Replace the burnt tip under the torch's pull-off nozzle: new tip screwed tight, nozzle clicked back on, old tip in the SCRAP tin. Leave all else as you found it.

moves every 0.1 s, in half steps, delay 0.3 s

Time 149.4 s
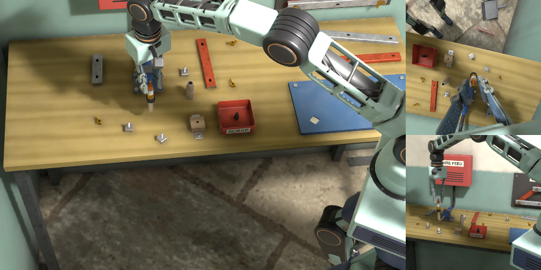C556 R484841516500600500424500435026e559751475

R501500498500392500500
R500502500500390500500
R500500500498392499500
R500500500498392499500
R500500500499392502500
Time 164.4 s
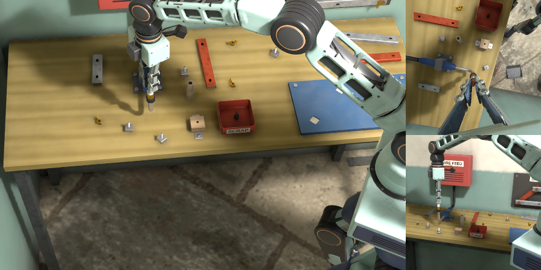C556 R484842516500600500548500412010e563751483

R498500499501606498500
R497500501501608498500
R497500501501608498500
R497500501503608499500e485506474
R497500501503608499500
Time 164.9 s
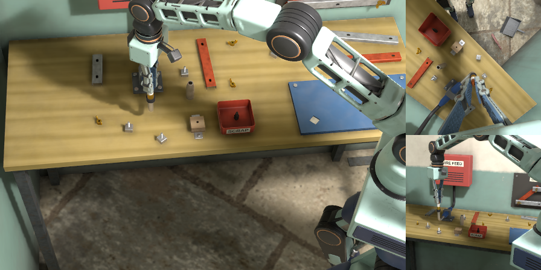C556 R484842516499600500451499413010e560750478

R499500502501608498500
R499498502501608498500
R499498502501606498500
R499498502501608498500
R499498502501608498500
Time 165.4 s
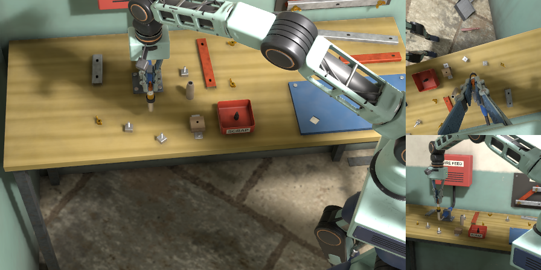C556 R484842516499600499400499498010e558751472

R499498502501606498500
R499498502501608498500
R499498502501604498500
R499498502501586498500
R499498502501560498500
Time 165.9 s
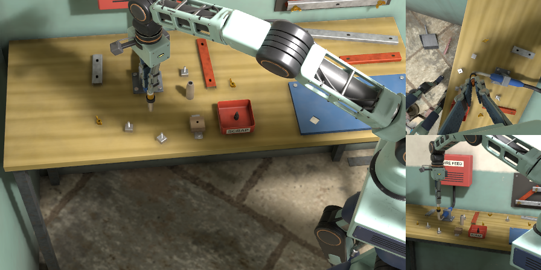C556 R484842516499600500446500584010e555753468

R499498502501532498500
hold
hold
R499498502501500498515
hold
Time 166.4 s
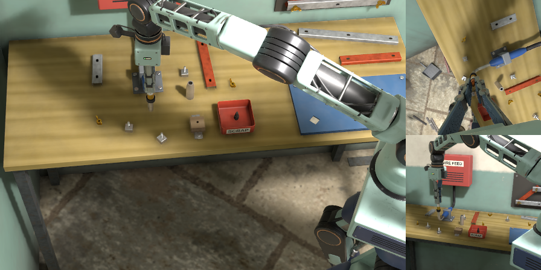C556 R484842516499600500502500600010e554754465

hold
hold
R503502499500496500500
R501502498500476500500
R501500498500454500500
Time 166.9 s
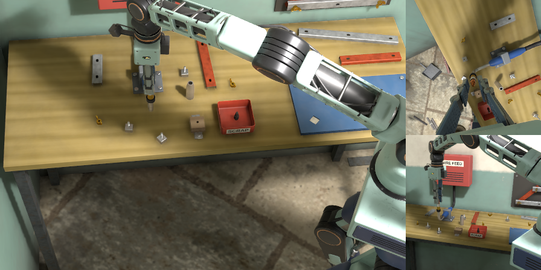C556 R484842516500600500503500600026e554755465

R500500500500426500500
R499500502498404499500
R499500502498396499500
R500500500500396500500
R500498500499394502500
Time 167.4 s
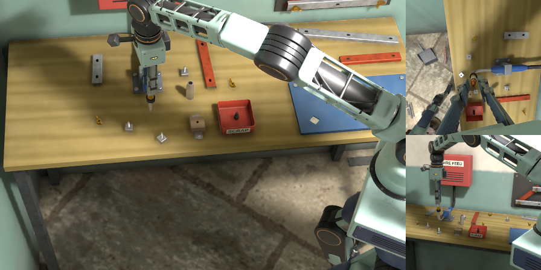C556 R484842516500600500459500591026e554754467

R501500498498394499500
R502502501500396500500
R500500500499396502500
R500498500498396499500e506500513
R500500500498394499500
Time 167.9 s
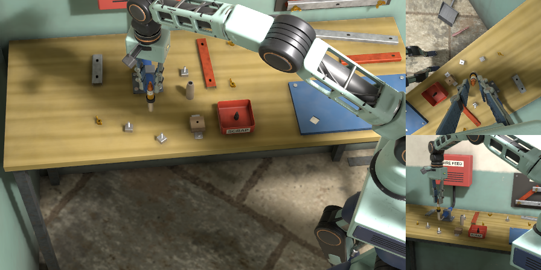C556 R484842516500600500401500515026e557752471

R500502500500394500500
R500500500500394500500
R500500500500396500500
R500502500498394499500
R502500501498394499500
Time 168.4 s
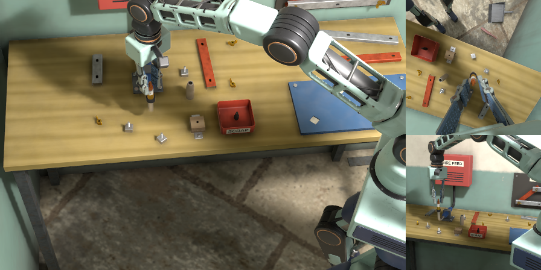C556 R484842516500600500434500425026e559751475

R500500500499396502500
R498500499499396502500
R501500498500394500500
R500500500498394499500
R500500500498396499500
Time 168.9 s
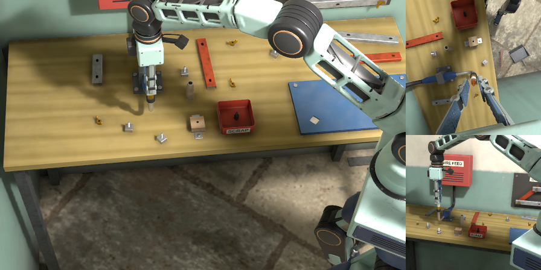C556 R484842516500600500529500404026e561750480

R500500500500394500500
R500500500499396502500
R500500500499394502500
R502500501500398500500
R500500500500418500500
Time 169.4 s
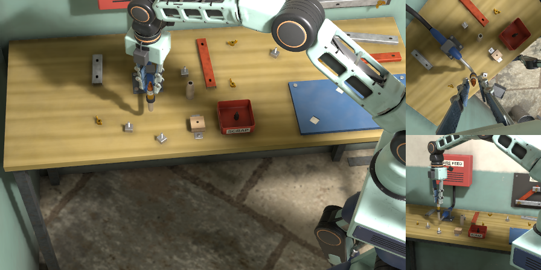C556 R484842516500600500596500473026e563751485

R498500499500442500500
R500500500500468500500
hold
hold
R500500500500500500474
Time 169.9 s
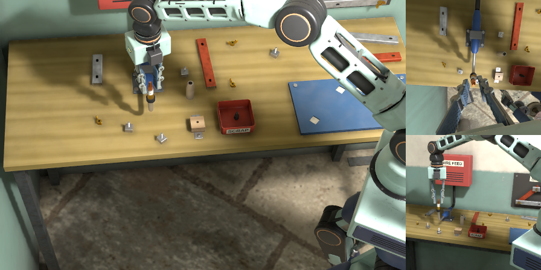C556 R484842516500600500588500547026e565752489

hold
hold
hold
hold
hold
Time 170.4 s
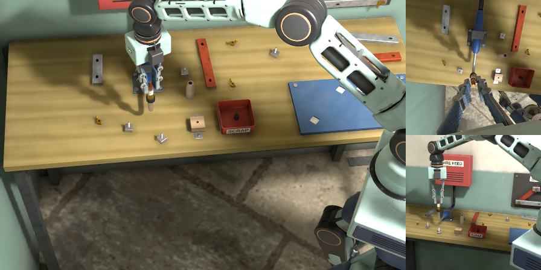C556 R484842516500600500587500549013e565752489

hold
hold
hold
hold
R500500500500522500500
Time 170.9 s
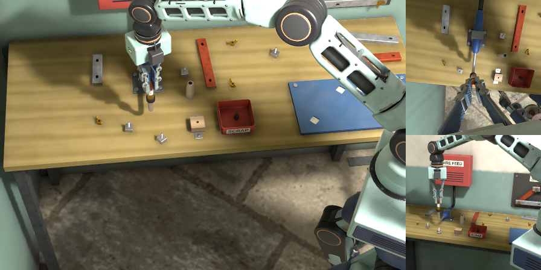C556 R484842516500600500587500549010e565752489

R500500500500544500500
R500500500500568500500
R500500500500586500500
R500500500500594500500
R500500500500594500500
R500500500501594498500
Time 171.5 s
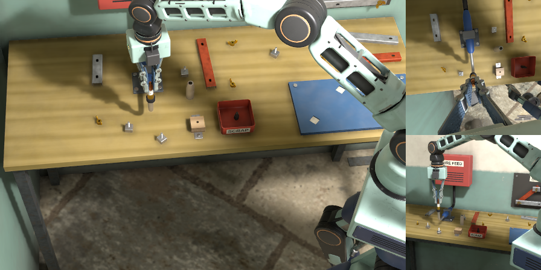C556 R484842516500600500598500520010e565752488

R500500500501596498500
R500500500501596498500
R500500500501594498500
R500500500501594498500
R500500500501592498500
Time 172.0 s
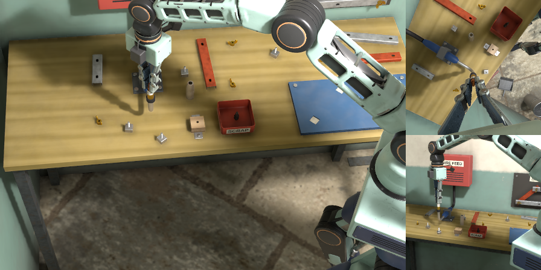C556 R484842516500600500576500435010e563751484

R500500500501574498500
R500500500501552498500
R500500500501528498500
R500500500501510498500
hold
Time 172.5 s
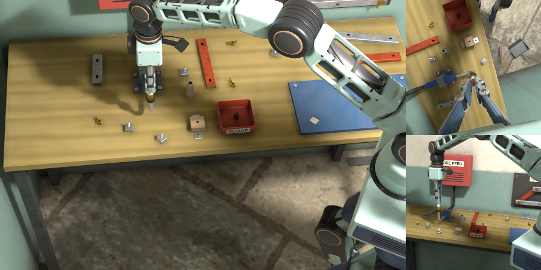C556 R484842516499600500502500400010e561750480

hold
R500500500501520498500
R500500500501544498500
R500500500501568498500
R500500500501586498500
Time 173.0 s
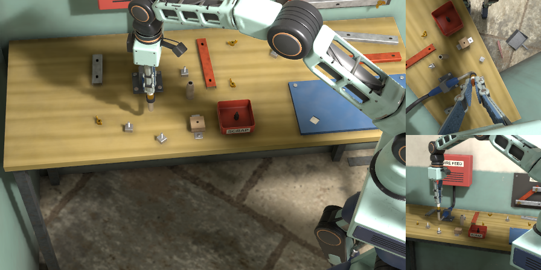C556 R484842516499600500489500401010e561750479

R500500500501596498500
R500498500501598498500
R500498500501598498500
R500498500501600498500
R500500500500604500500
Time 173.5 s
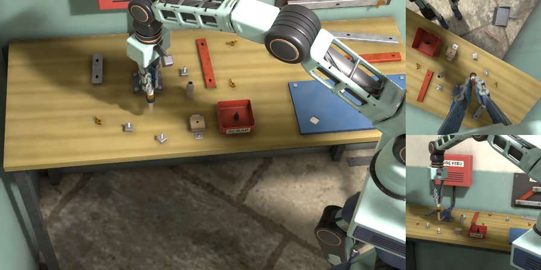C556 R484842516499600500429499430010e559750476

R500500500502602501500
R500500500502600501500
R498498499500600500500e488508479
R498498499500600500500
R498498499501598498500
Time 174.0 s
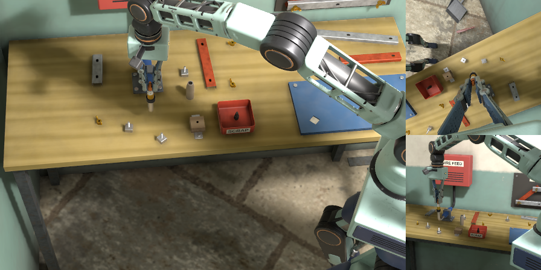C556 R484842516500600500401500514012e557752472

R498498499500582500500
R499498502502560501500
R499498502502534501500
hold
R499498502500502500500
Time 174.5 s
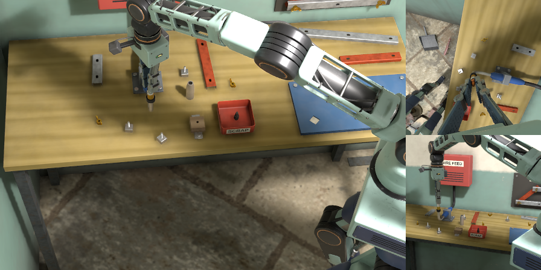C556 R484842515500600500446500584012e555754467

hold
R499498502500500500516
hold
hold
hold
